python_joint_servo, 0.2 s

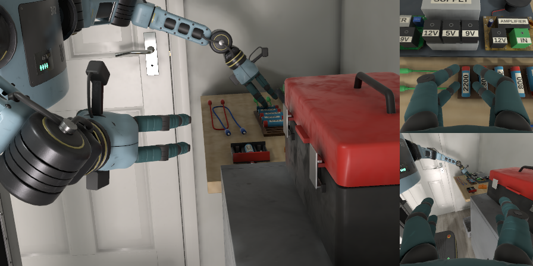R joints 9 120 -48 110 18 78 142, 342 -313 236, 18 97 -19, 98 -19 -4, 112, tips 19 -66 131, 19 66 131, -19 66 131, -19 -66 131. L joints 90 82 -113 75 -81 29 -93, 545 580 51, 61 6 -79, 10 -99 0, 23, tips 19 19 131, 19 -19 131, -19 -20 131, -19 20 131. Torso joints 717. Base. Camera 498 -986 444, -10 95 -30, 99 8 -6
right.servo_j([0.155, 2.087, -0.839, 1.919, 0.321, 1.356, 2.470])
right.gripper.move(0.112)
right.move_thumb(0.019, -0.066, 0.131)
right.move_index(0.019, 0.066, 0.131)
right.move_middle(-0.019, 0.066, 0.131)
right.move_ring(-0.019, -0.066, 0.131)
left.servo_j([1.564, 1.423, -1.980, 1.316, -1.419, 0.514, -1.628])
left.gripper.move(0.023)
left.move_thumb(0.019, 0.019, 0.131)
left.move_index(0.019, -0.019, 0.131)
left.move_middle(-0.019, -0.020, 0.131)
left.move_ring(-0.019, 0.020, 0.131)
torso.move(0.717)
base.move(0.000, 0.000, 0.000)

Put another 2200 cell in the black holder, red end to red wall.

right.servo_j([0.155, 2.087, -0.840, 1.920, 0.320, 1.357, 2.467])
left.servo_j([1.542, 1.365, -2.019, 1.253, -1.360, 0.456, -1.659])
left.move_index(0.019, -0.020, 0.131)
left.move_middle(-0.019, -0.019, 0.131)
